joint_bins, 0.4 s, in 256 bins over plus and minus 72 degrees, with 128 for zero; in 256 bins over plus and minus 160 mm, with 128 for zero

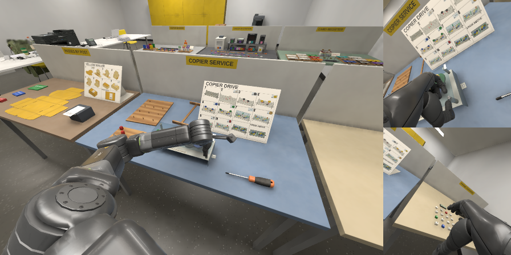R joints -31 63 45 131 57 -52 22, 405 -412 222, 42 2 -91, 91 4 42, 96, tips 15 -12 123, 21 106 124, 4 106 125, -13 107 122, -28 104 102. L joints 45 51 -48 119 32 -96 74, 459 266 96, -3 -2 -100, -90 -43 3, 9, tips 17 -29 106, 18 -63 107, 7 -44 71, -10 -41 63, -21 -39 56. Torso joints 296. Base. Head 37 38. Camera 78 51 597, 61 47 -64, 60 -80 -2

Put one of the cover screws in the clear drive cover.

128 128 128 128 128 128 128 255 128 128 128 128 128 128 128 128 128 128 128 128 128 128 128 128 128 128 128 128 128 128 28 128 129 128 127 127 128 128 128 128 128 128 129 128 128 129 128 128 128 128 128 128
